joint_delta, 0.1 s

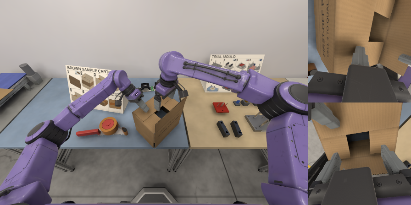R joints 104 27 87 93 -44 -108 53, 505 -49 273, 4 4 -100, 74 -67 0, 94. L joints 66 32 119 84 73 105 153, 511 44 204, -27 -59 -76, -56 -54 62, 0. Torso joints 840. Base. Head 0 49. Camera 127 0 694, 66 0 -75, 0 -100 0

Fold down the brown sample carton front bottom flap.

R529607537644477542539501 L499500497500496498499500 B500500500
